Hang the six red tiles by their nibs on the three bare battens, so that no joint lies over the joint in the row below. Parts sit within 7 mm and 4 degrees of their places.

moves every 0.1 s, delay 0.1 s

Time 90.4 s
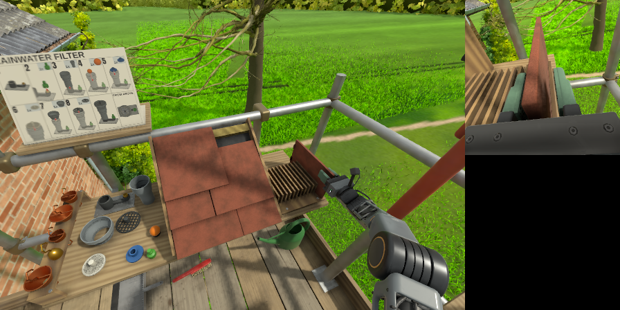C542 R599648392465501594594500535030e584600282 E552542

R498500503
hold
hold
R499500502499500500470
hold
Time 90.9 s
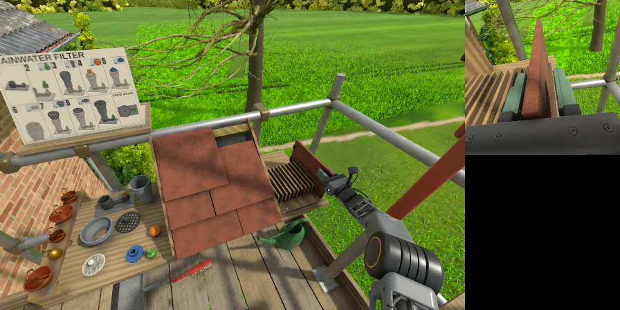C542 R598648393466501594594500534030e583602283 E552542

hold
hold
hold
R500500501
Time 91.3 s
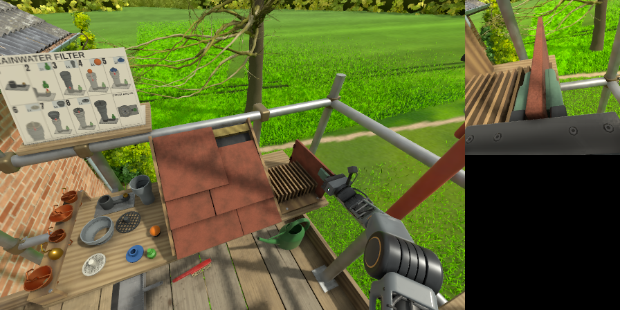C542 R598648393465501594594501535011e583602283 E552542

hold
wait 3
R500494502498500498500
R499486503494500497500
R497475507489500495500
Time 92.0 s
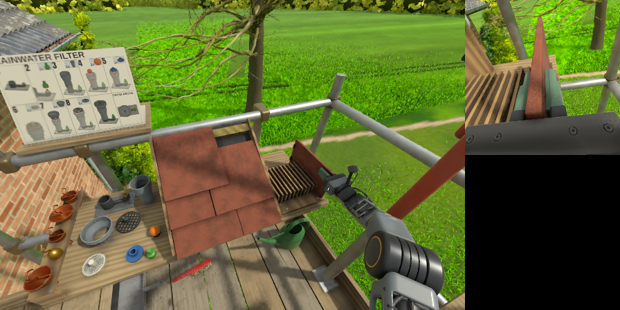C542 R598647393465503594594501535011e583601283 E552542

R495468511486500494500
R494465516485500494500
R493465518486500494500
R496458513491500496500
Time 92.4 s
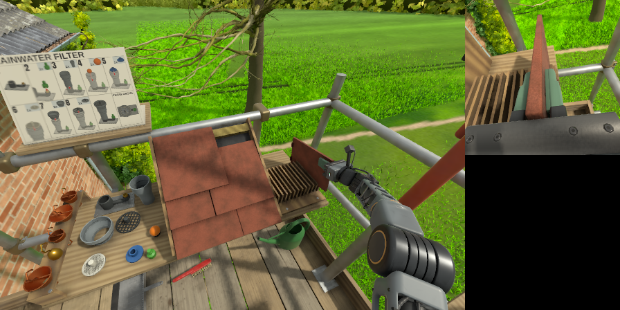C542 R596637399466529590594501535011e579592282 E552542

R499452506497501498500
R502446496
R504446489504500501500
R504447484505499500500
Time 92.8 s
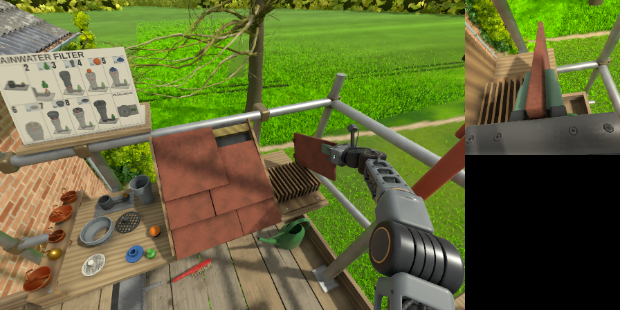C542 R595619400468538587594500535011e577586280 E552542

R501450482505499498500
R493457483506498495500
R485464485509497493500
R477473488511496490500
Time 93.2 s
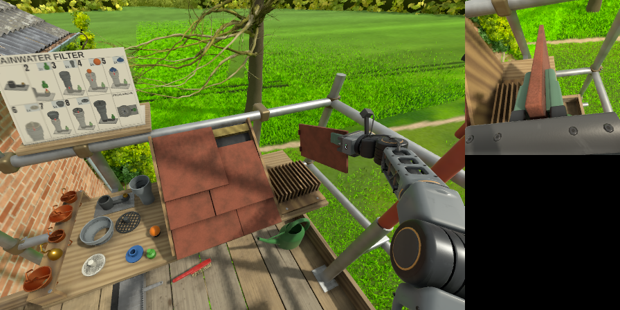C542 R594600393468535588593493537011e575572273 E552542

R471479489511495488500
R468483490511493487500
R468484491512493486500
R468486491512494486500
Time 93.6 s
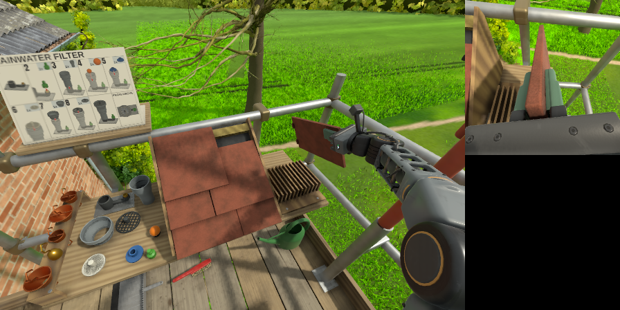C542 R582593388467529590586471541011e569561267 E552542

R467487491512494485500
R468487491512493485500
R469487491512493485500
R469489491513494486500
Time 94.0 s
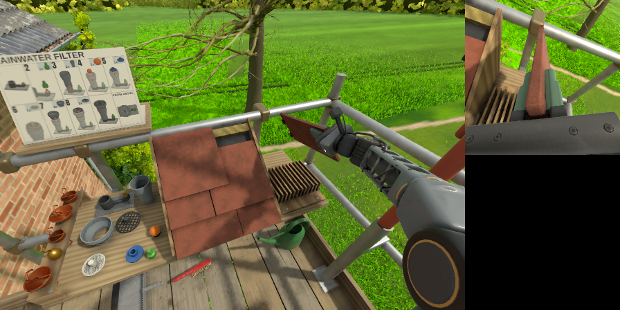C542 R568589385465523591574447542011e562555262 E552542

R468491491514495486500
R466495491514495486500
R465498490515496486500
R462502490516497487500
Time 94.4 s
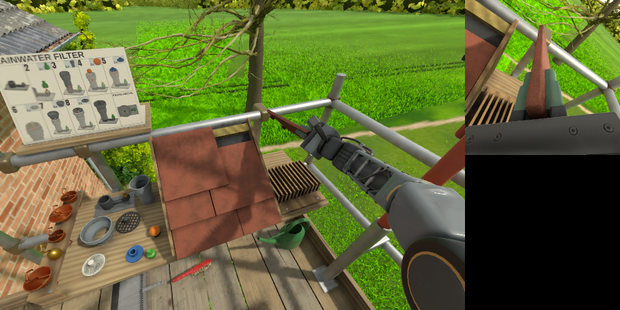C542 R554587382463515592558426535011e557551258 E552542

R461506491517498488500
R459510491518499489500
R458512491518500490500
R458513492518500490500
